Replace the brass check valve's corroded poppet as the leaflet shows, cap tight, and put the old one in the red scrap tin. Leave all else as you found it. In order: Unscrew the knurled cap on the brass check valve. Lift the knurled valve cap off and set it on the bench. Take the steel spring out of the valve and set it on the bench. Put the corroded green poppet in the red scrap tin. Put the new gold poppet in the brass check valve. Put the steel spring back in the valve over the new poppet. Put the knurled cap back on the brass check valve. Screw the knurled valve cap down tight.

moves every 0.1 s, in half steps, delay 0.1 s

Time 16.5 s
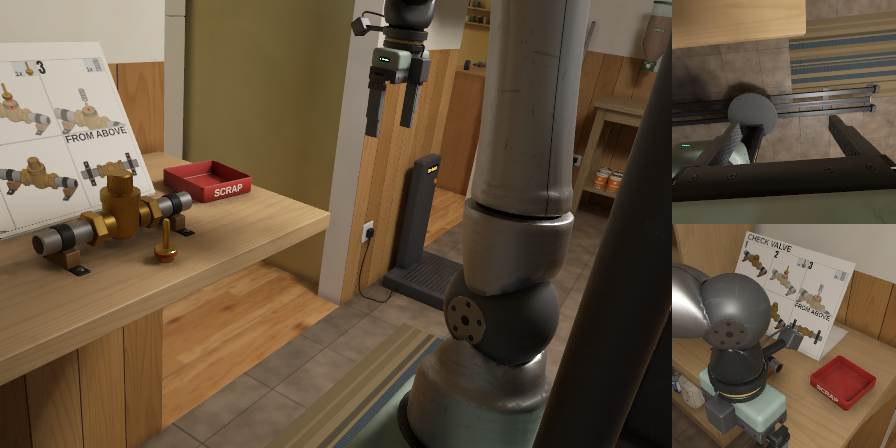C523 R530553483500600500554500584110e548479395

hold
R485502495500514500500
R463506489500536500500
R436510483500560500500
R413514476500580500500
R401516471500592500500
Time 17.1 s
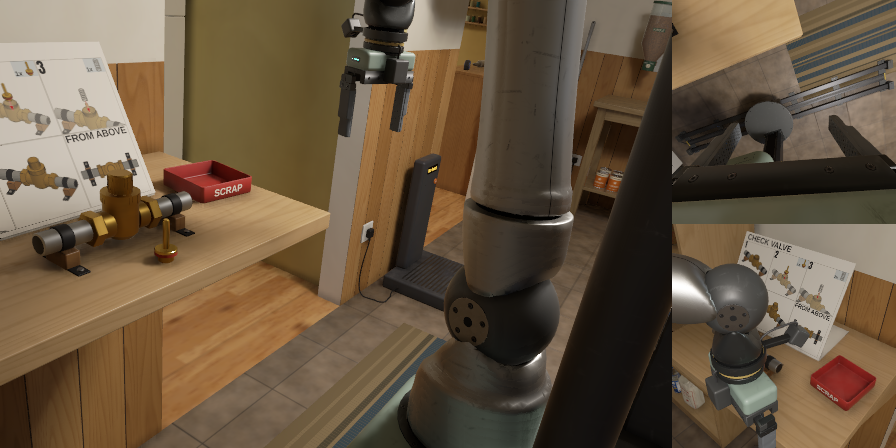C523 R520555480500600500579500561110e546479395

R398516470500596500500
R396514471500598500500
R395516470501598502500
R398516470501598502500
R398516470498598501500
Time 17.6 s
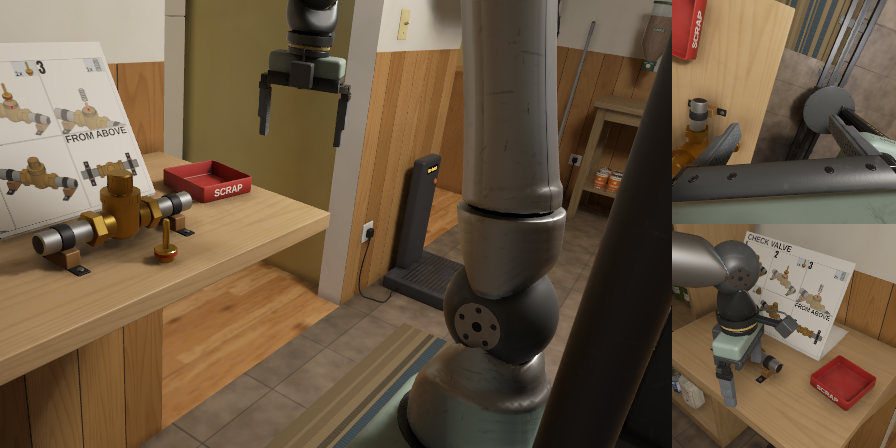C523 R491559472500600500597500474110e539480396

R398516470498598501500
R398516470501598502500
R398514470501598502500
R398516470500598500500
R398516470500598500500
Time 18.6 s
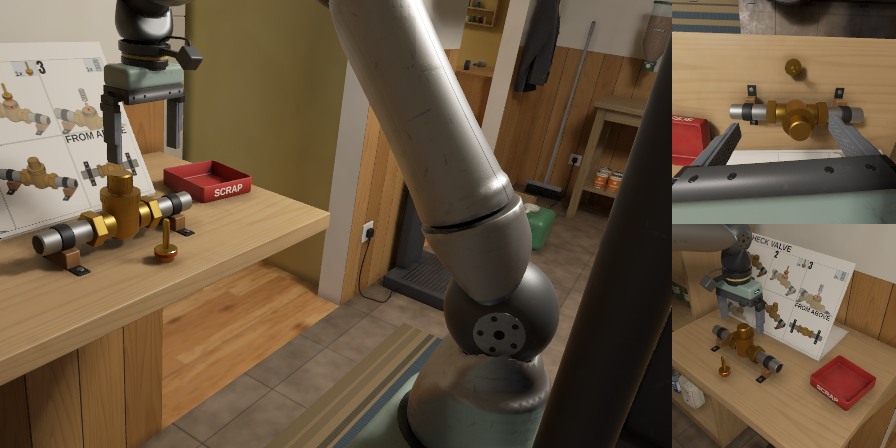C523 R435568456501600500450500413110e504494398

R468504489501532502500e434542444
R482500494501514502500e465524465
hold
hold
hold
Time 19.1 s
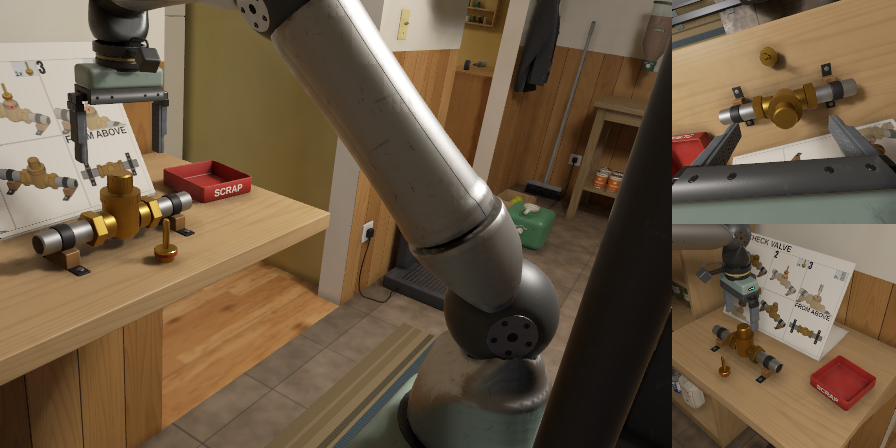C523 R429568454500600500433500425110e491502389

R500504500500500500485
R498508501500500500460
R496516500500500500464
R497522502500500500484
R498536501
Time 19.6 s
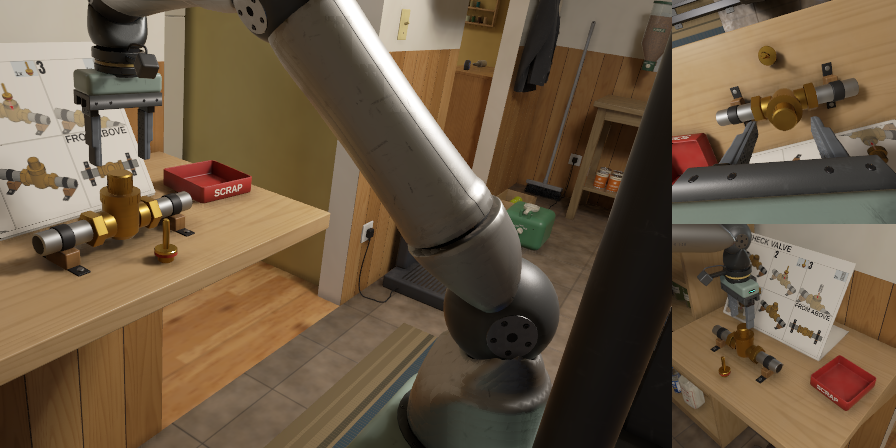C523 R429570454500600500433500425066e491502389

R498546501
R499542498
R500528500
hold
R500504500
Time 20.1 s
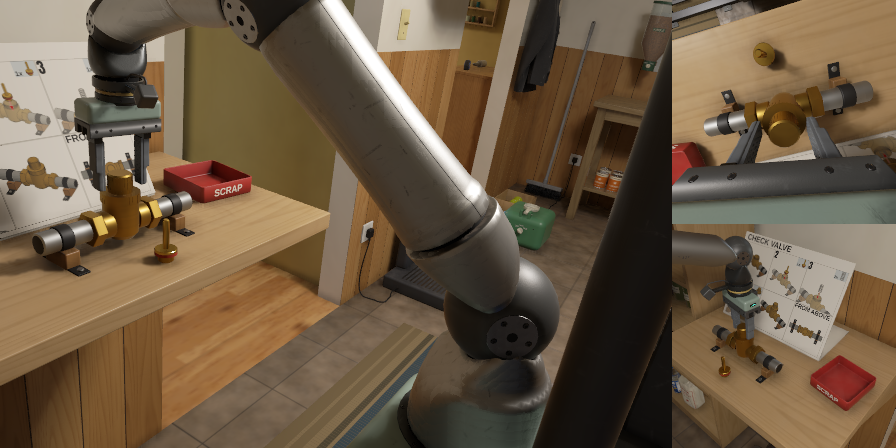C523 R428580454500600500433500425056e489504389

R500500500500500500460
R500500500500500500460
R500500500500500500464
hold
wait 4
R500500500500452500500
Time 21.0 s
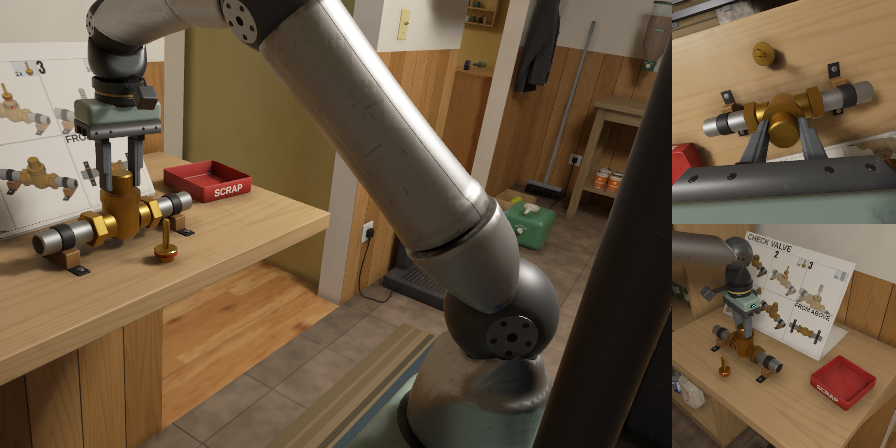C523 R428581454500600500433500425036e489504389

R500500500500406500500
R500500500500392500500
R500500500500390500500
R500500500500390500500
R500500500500392500500
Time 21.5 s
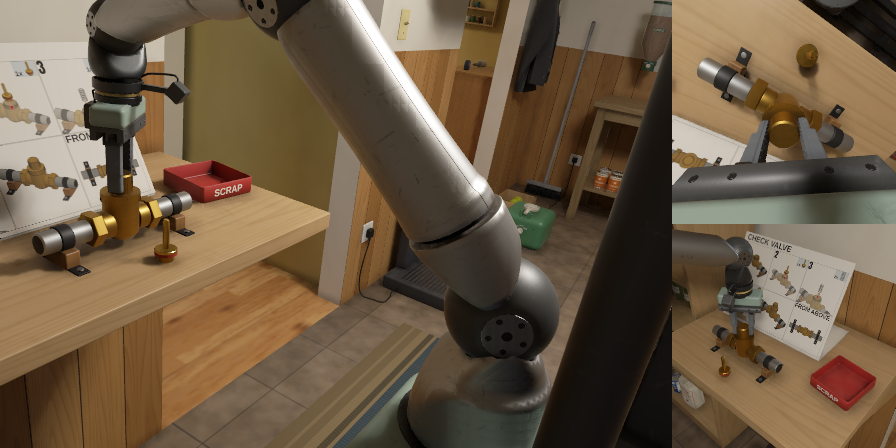C523 R428580454500600500514500401036e492502393

R500500500500392500500
R500500500500390500500
R500500500500390500500
R500500500500392500500
R500500500500392500500
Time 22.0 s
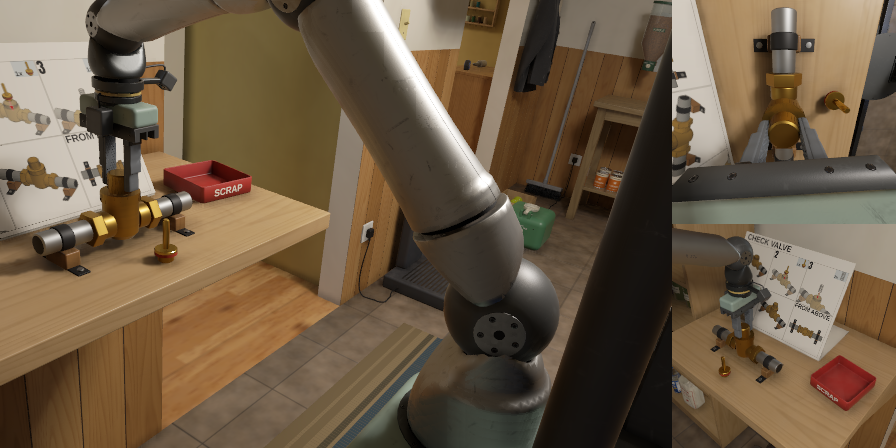C523 R428580454500600500593500463036e497500399

R502500499500390500500
R502500499500390500500
R502500499500392500500
R502500499500392500500
R502500499500390500500
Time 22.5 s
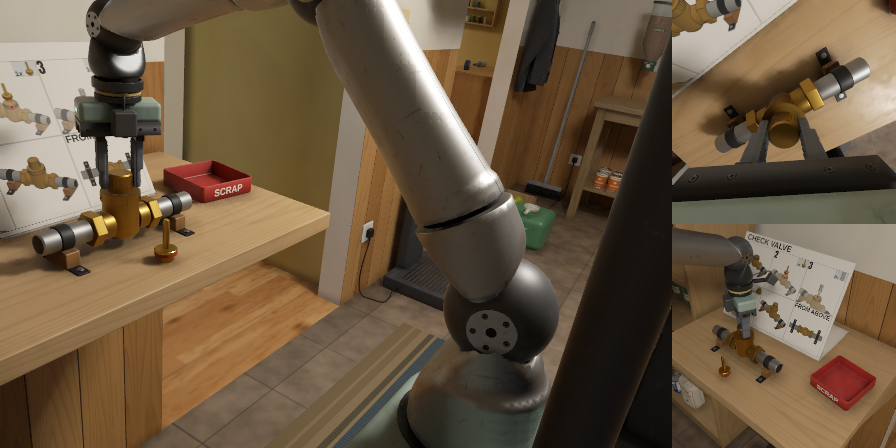C523 R428580454500600500585500553036e501498405

R502500499499392498500
R502500499499392498500
R502500499500390500500
R502500499500390500500
R502500499500392500500
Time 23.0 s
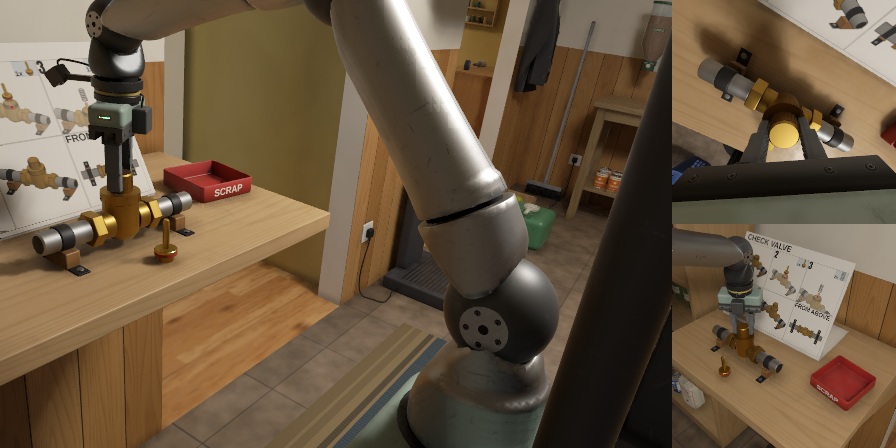C523 R428580454500600500486500599036e504498410

R503500501500392500500
R503500501500390500500e508500514
R503500501500390500500
R503500501500392500500
R501500502500392500500
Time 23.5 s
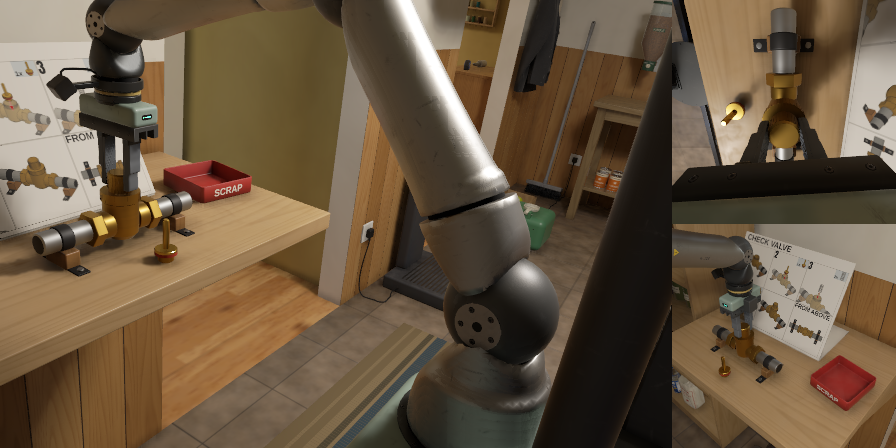C523 R428580454500600500407500538036e507498415

R501500502500392500500
R501500502500390500500
R501500502500390500500
R500500500500396500500
R500500500500416500500
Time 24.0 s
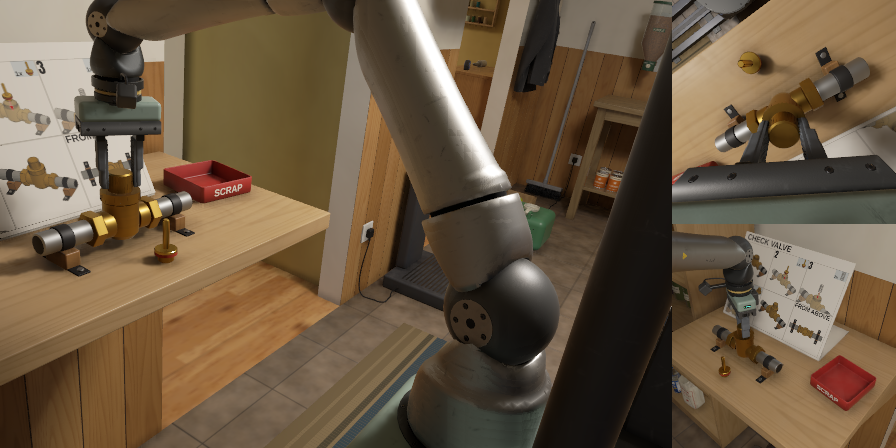C523 R428580454500600500421500439036e510500421

R500500500500438500511
R500500500500466500500
hold
hold
hold
hold
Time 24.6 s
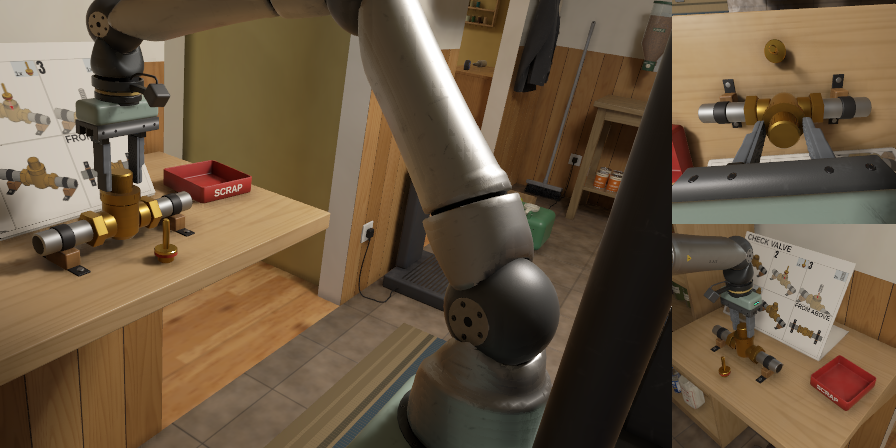C523 R428580454500600500450500414047e511501424

R500500500500546500500
R500500500500592500500
R500498500500608500500
R500500500500610500500
R500500500500610500500
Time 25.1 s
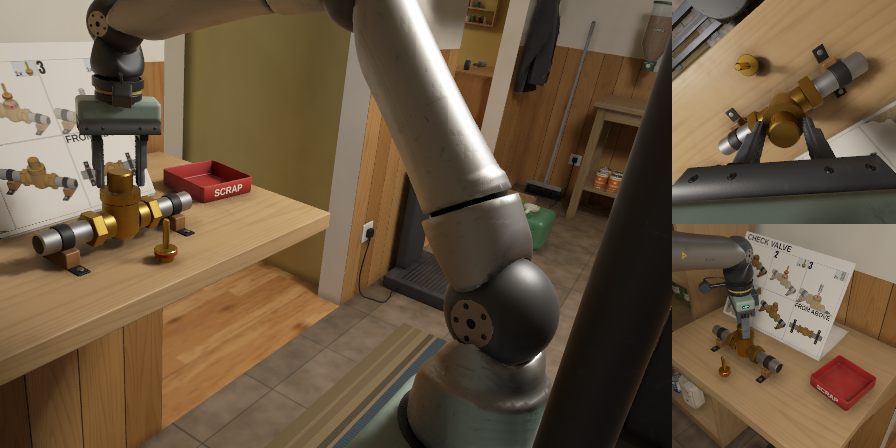C523 R428580454500600500407500463047e510499421

R500500500500608500500
R500500500500608500500
R500500500500610500500
R500500500500608500500
R500500500500608500500
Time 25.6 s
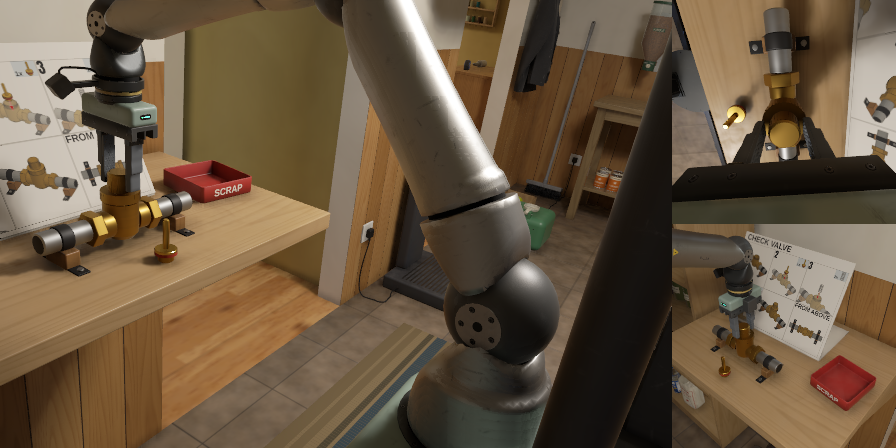C523 R428580454500600500421500562047e507498415

R500500500499608498500
R500500500499608498500
R500500500500608500500
R500500500500610500500
R500500500500610500500
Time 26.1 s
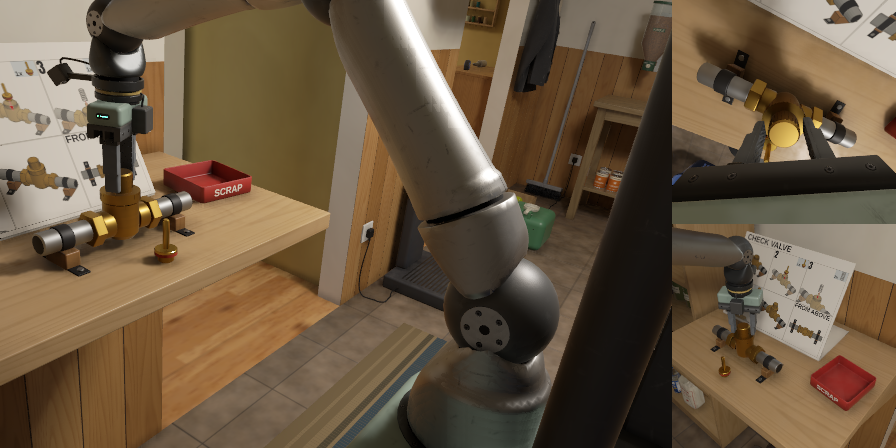C523 R428580454500600500514500599047e504498410

R500500500500608500500
R500500500500608500500
R500500500500610500500
R500500500500610500500
R500500500500608500500
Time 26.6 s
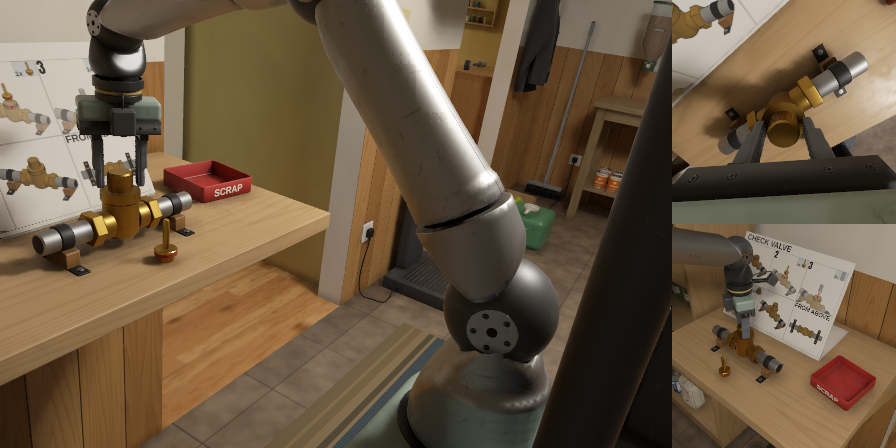C523 R428580454500600500593500538047e500498404

R500502500500608500500
R500500500500610500500
R500500500500608500500
R500500500500608500500e480510475
R500500500500608500500
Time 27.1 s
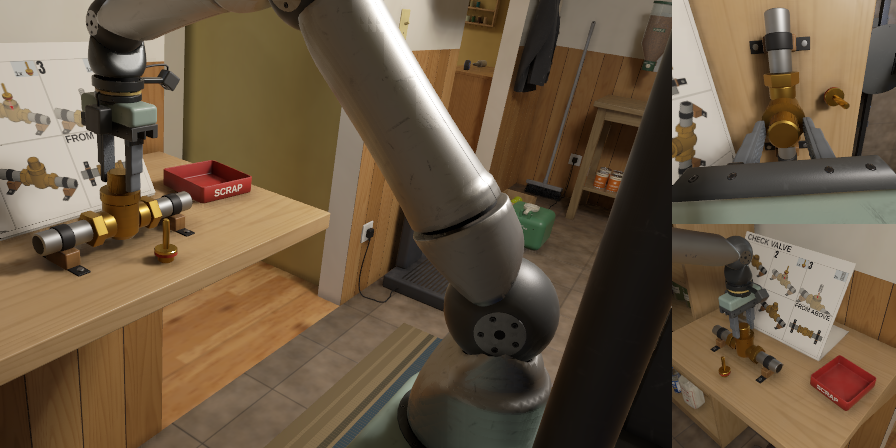C523 R428580454500600500579500439047e497499399

R499500498500608500500
R500500500500610500500
R500500500500610500500
R500500500500608500500
R500500500500606500500
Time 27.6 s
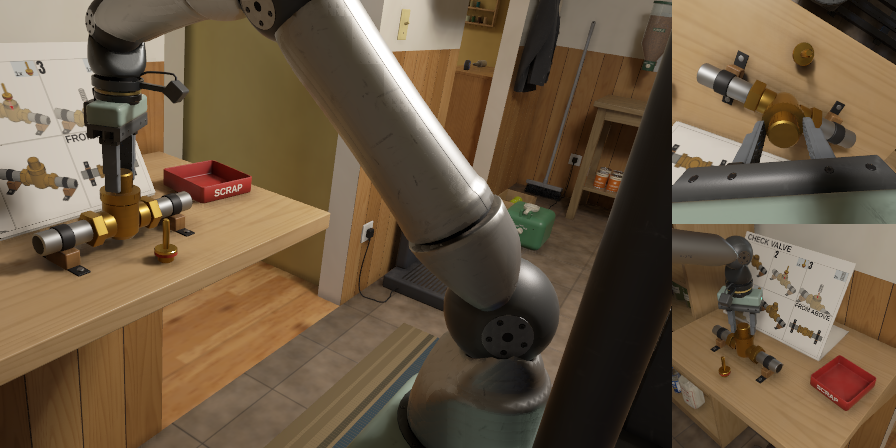C523 R428580454500600500487500401047e492502393

R500500500500590500500
R500502500500566500500
R500500500500536500500
R500500500500512500500
hold
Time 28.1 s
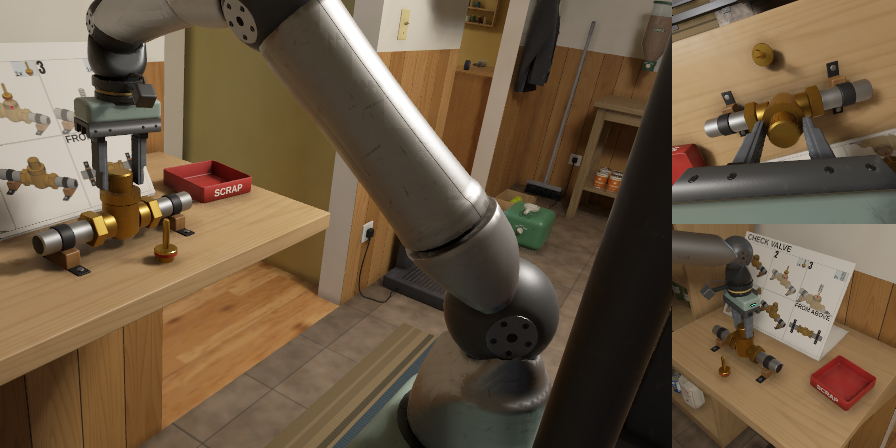C523 R428580454500600500431500427047e489504389

R500500500500498500460
R500500500500498500460
R501500502500500500460
R500500500500500500490
R500500500500500500490
R500500500500500500490
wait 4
R500500500500454500500
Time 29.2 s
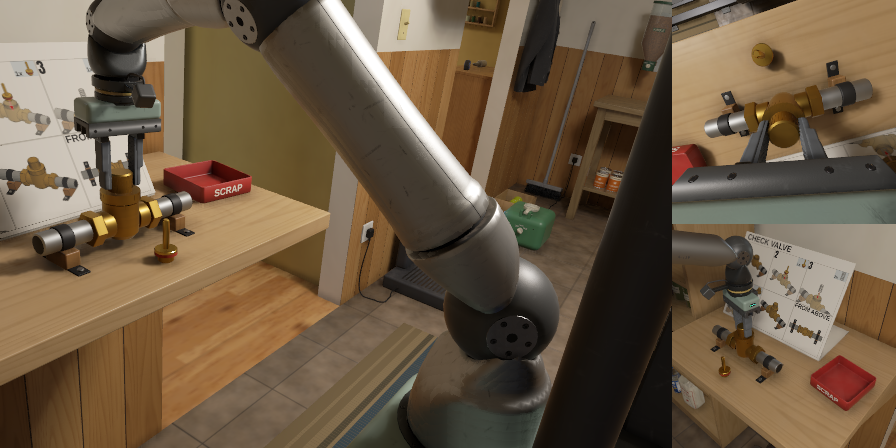C523 R428580454500600500431500427036e489504389

R500500500500408500500
R500500500500392500500
R500500500500392500500
R500500500500392500500
R500500500500390500500
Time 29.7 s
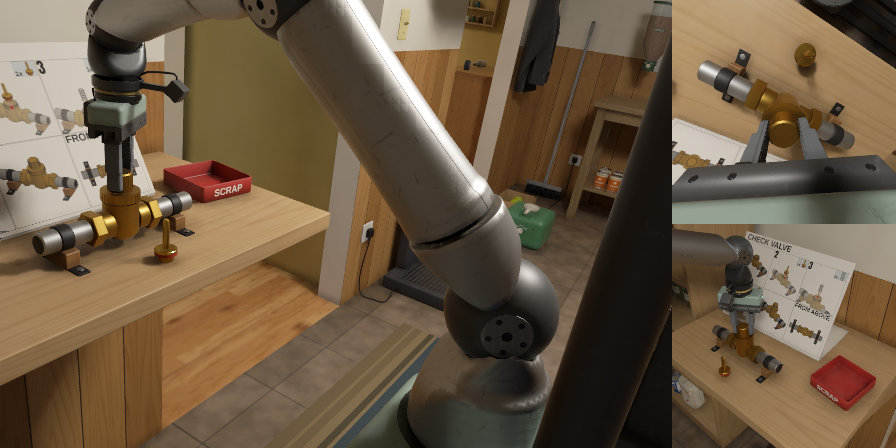C523 R428580454500600500511500401036e492502393

R500500500500390500500
R500500500500392500500
R500500500500392500500
R500500500500390500500
R500500500500392500500
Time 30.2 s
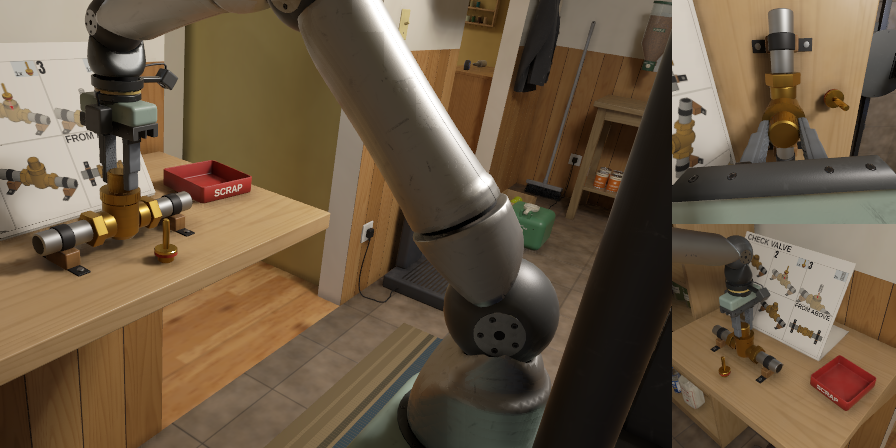C523 R428580454500600500587500451036e497500399

R502500499498392501500e511496514
R502500499498390501500
R502500499500390500500
R502500499500392500500
R502500499500392500500
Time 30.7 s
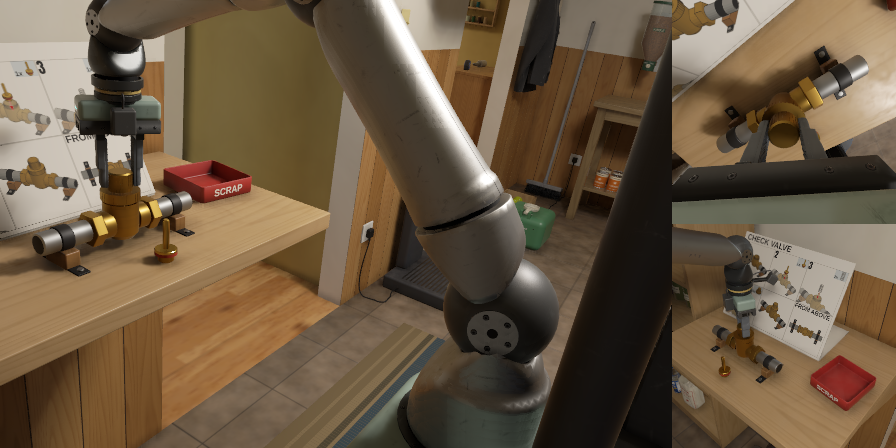C523 R428580454500600500581500559036e500499404

R502500499500390500500
R502500499500390500500
R502500499500392500500
R502500499500392500500
R502500499500390500500
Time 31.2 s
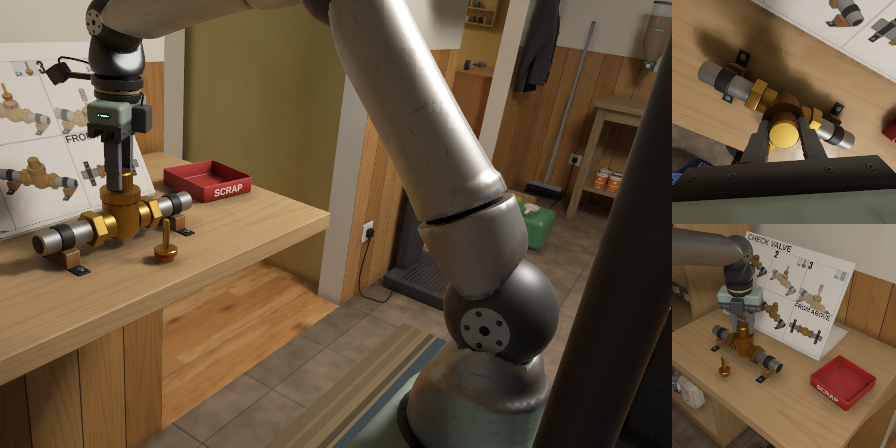C523 R428580454500600500489500599036e503498409

R502500499500390500500
R503500501500392500500
R503500501500392500500
R501500502500390500500
R500500500500390500500
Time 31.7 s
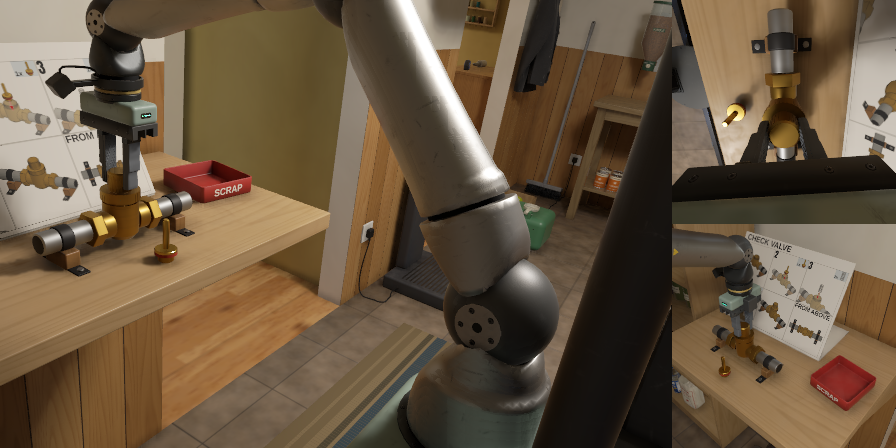C523 R428580454500600500413500550036e507498415

R500500500500392500500
R500500500500392500500
R500500500500390500500
R500500500500394500500
R500500500500410500500
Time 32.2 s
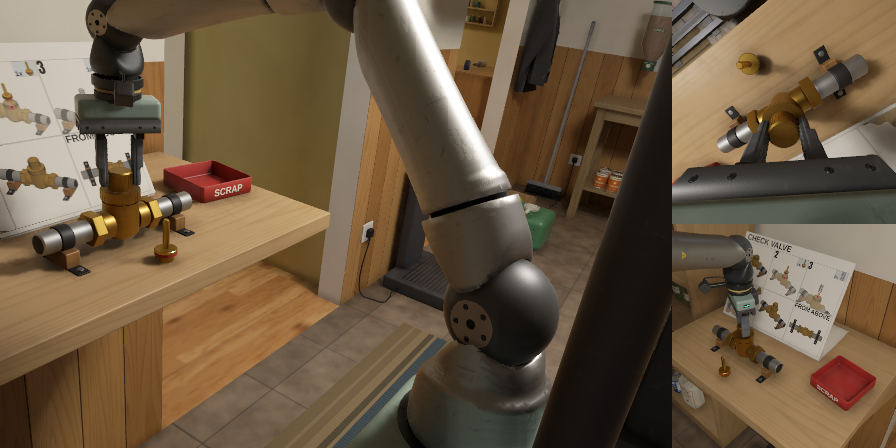C523 R428579454500600500419500442036e510500421

R500500500500432500511
R500500500500464500500
R500500500500488500500
hold
hold
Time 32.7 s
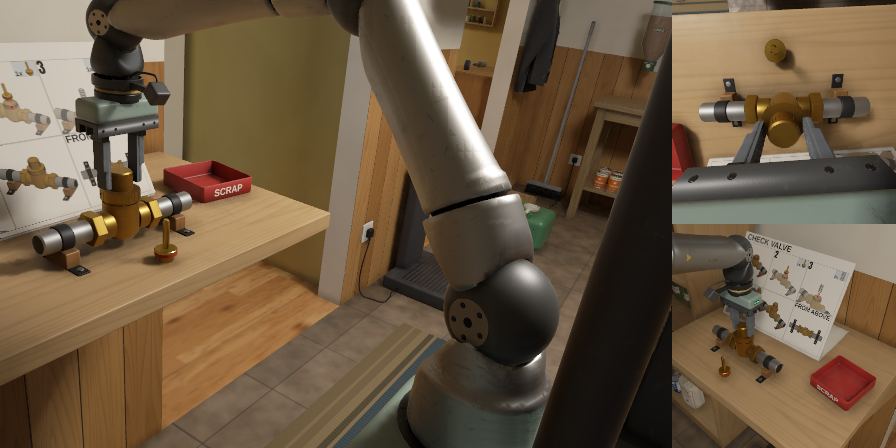C523 R428579454500600500450500413047e511501424

hold
R500500500500548500500
R500500500500594500500
R500500500500608500500
R500500500500608500500
R500500500500610500500
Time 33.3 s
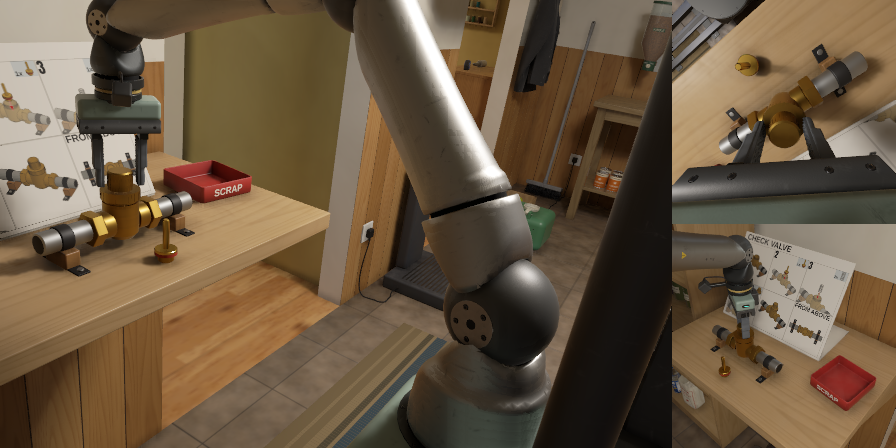C523 R428580454500600500407500463047e510500421

R500500500500608500500
R500500500500608500500
R500500500500610500500
R500500500500610500500
R500500500500608500500
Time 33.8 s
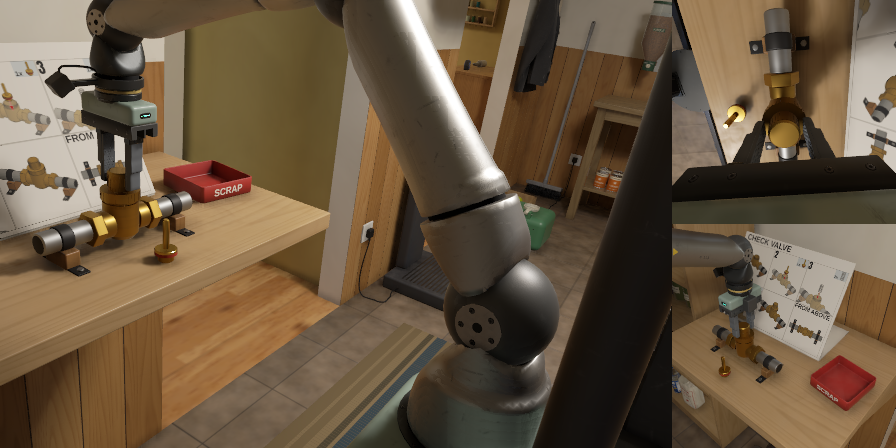C523 R428579454500600500415500553047e507498415

R500500500500608500500
R500500500500610500500
R500500500500610500500
R500500500500608500500
R500500500500608500500
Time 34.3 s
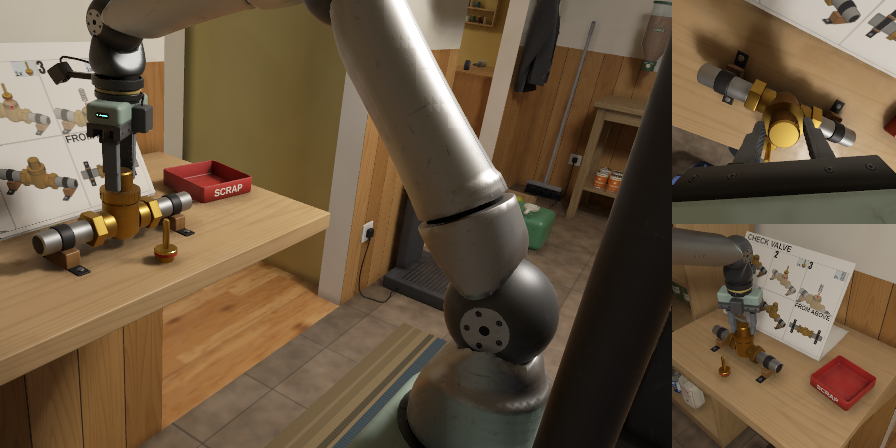C523 R428580454500600500514500599047e504498410

R500500500500608500500e483502475
R500500500500610500500
R500500500500608500500
R500500500500608500500
R500500500498610501500
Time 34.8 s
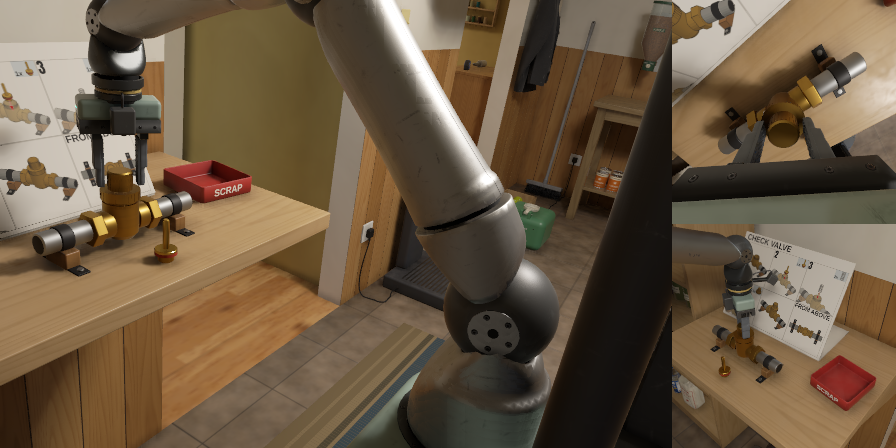C523 R428579454500600500592500538047e500498404

R500500500498610501500
R500500500500608500500
R499500498500608500500
R500500500500610500500
R501500502500610500500
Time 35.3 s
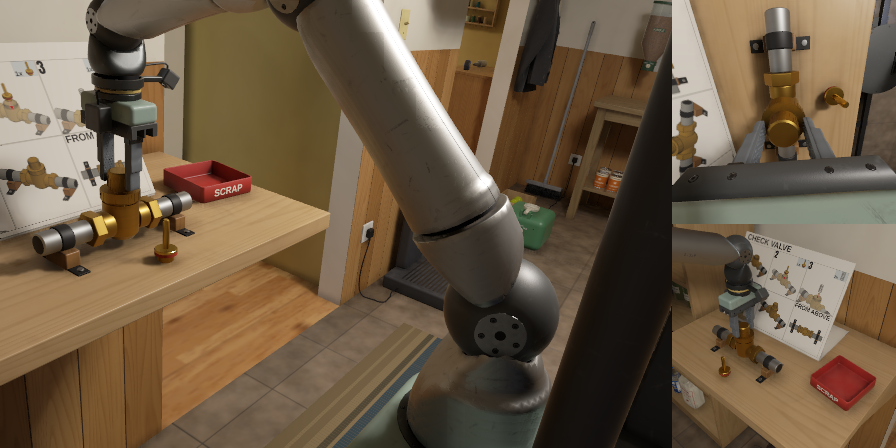C523 R428579454500600500579500439047e496500398

R500500500500608500500
R500500500500608500500
R500500500500608500500
R500502500500608500500
R500502500500606500500
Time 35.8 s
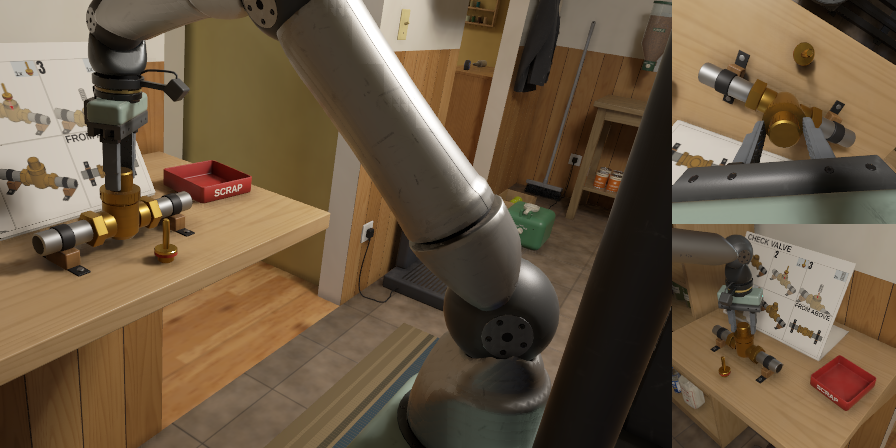C523 R428579454500600500498500400047e492502393

R500500500500590500500
R500500500500568500500e484512482
R500500500500536500500
R500500500500512500500
hold
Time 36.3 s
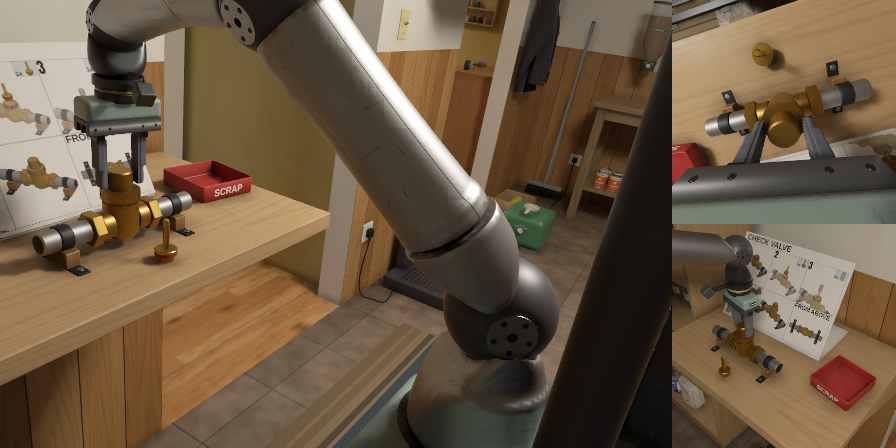C523 R428579454500600500432500427047e488505388

R500500500500498500460
R500500500500498500460
R500500500500500500464
hold
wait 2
R500500500500454500500
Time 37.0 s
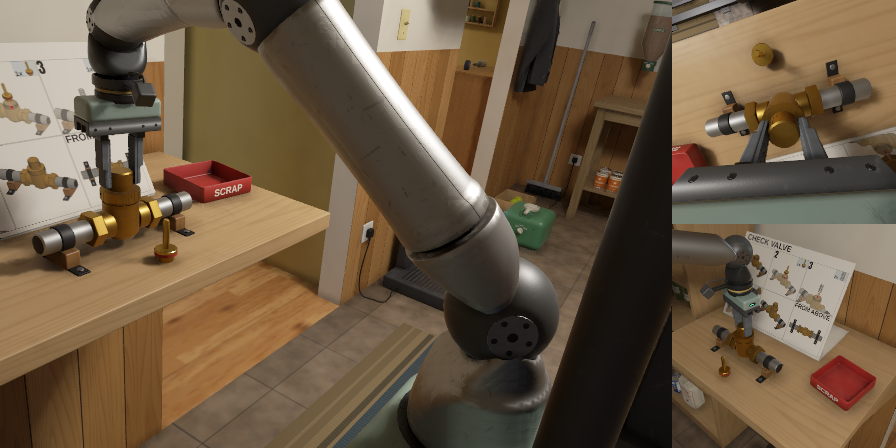C523 R428579454500600500431500427036e488505388

R500500500500406500500
R500500500500392500500
R500500500500392500500
R500500500500392500500
R500500500500390500500
